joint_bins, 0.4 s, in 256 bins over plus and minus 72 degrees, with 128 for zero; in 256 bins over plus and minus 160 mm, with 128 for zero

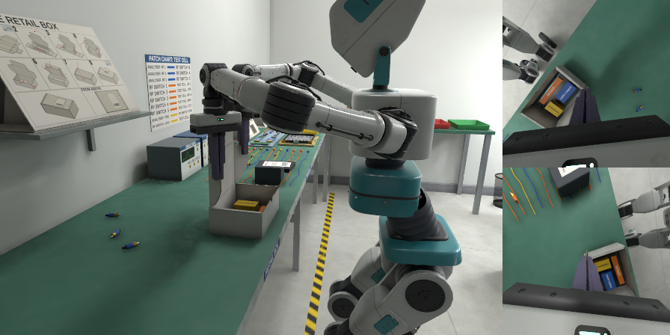R joints 116 11 -104 74 -63 89 -3, 498 -36 190, 0 0 -100, -88 47 0, 2. L joints 112 48 -96 93 -75 99 6, 479 260 189, 1 0 -100, 64 77 1, 2. Torso joints 287. Base. Camera 134 1122 461, 27 -93 -26, -96 -28 -1

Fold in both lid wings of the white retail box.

132 125 124 132 133 125 175 0 130 122 126 132 132 125 210 0 128 128 128 128
